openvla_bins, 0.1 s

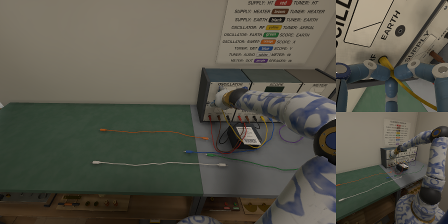R 255 -62 772, 2 -7 100, -1 100 7, 8, tips 0 -12 130, 10 6 132, -11 5 131. Base. Head 1 39. Camera 620, 0 -78 -63

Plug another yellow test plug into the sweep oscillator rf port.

128 128 128 128 128 128 39 128 128 128 128 128 128 128 128 128 128 128 128 128 128
